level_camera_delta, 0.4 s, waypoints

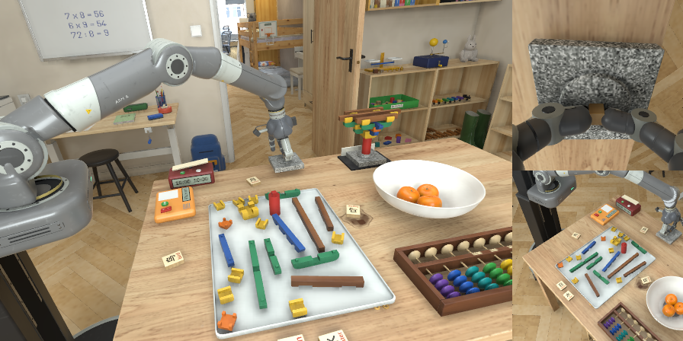R 83 491 1081, 16 98 11, -19 -8 98, 8, tips 0 -18 158, 30 98 175, 0 13 160, -30 98 175. Base. Camera 552, -3 45 89, 100 7 0

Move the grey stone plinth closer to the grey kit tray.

R486476431500499500492t500513493i500497501m500479487r500497501 B500500500
